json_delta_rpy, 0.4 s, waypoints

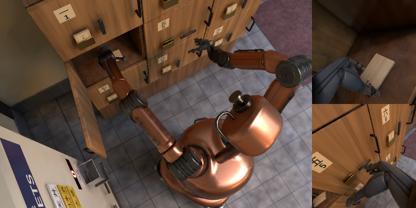R 484 -141 219, 59 68 -43, 54 -73 -41, 81, tips 13 -10 103, 18 89 104, 3 90 105, -11 90 102. L 731 217 20, 1 6 -100, -97 23 0, 41, tips 12 1 106, 13 -67 105, 5 -38 53, -9 -36 48. Camera -31 324 1471, 27 -13 -95, -48 -88 -1

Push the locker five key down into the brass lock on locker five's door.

{"right": {"position": {"x": -0.1, "y": -0.1, "z": -0.1}}, "left": {"position": {"x": -6.2, "y": 1.4, "z": -1.8}, "rotation": {"roll": 10.0, "pitch": -2.4, "yaw": -13.7}, "grip": 0.32, "thumb": {"thumb_x": -0.2, "thumb_y": -19.3, "thumb_z": 1.2}, "index": {"index_x": 2.2, "index_y": 19.9, "index_z": -4.0}, "middle": {"middle_x": 0.0, "middle_y": 0.0, "middle_z": -0.1}, "ring": {"ring_x": 0.0, "ring_y": 0.8, "ring_z": 0.6}}}
